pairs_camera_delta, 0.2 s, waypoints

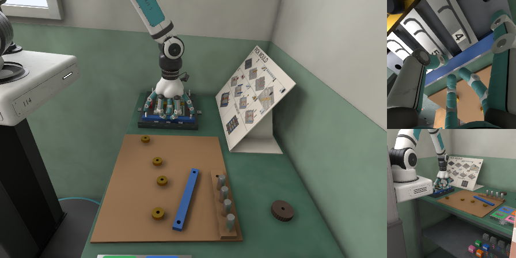R -93 -57 867, -9 82 57, 3 57 -82, 26, tips 0 -21 146, 89 -29 145, 13 17 146, -12 17 145, -90 -29 145. Base. Camera 502, 8 -82 -56

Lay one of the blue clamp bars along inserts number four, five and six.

position x=+3 y=+6 z=-11 rotation rx=-0.3 ry=-2.3 rz=-1.1 grip=+1 thumb thumb_x=+0 thumb_y=+0 thumb_z=+0 index index_x=+0 index_y=+0 index_z=+0 middle middle_x=+0 middle_y=+0 middle_z=+0 ring ring_x=+0 ring_y=+0 ring_z=+0 little little_x=+0 little_y=+0 little_z=+0 | base forward=+0 left=+0 turn_left=+0.0
